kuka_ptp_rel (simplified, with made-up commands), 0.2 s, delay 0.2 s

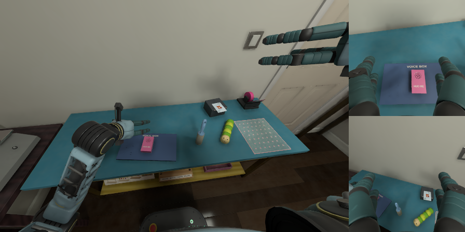R joints 25 69 42 136 -85 87 -65, 383 -291 477, 87 36 -33, 37 -93 -4, 112, tips 19 -66 131, 19 66 131, -19 66 131, -19 -66 131. L joints 17 22 -27 141 10 -100 119, 466 128 167, 72 -13 -68, -18 -98 0, 112, tips 19 66 131, 19 -66 131, -19 -66 131, -19 66 131. Torso joints 544. Base. Camera 131 -11 558, 68 -9 -73, -13 -99 0

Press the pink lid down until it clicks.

L: PTP_REL {A1 0.23, A2 -0.14, A3 0.14, A4 -0.15, A5 0.13, A6 -0.14, A7 -0.14}
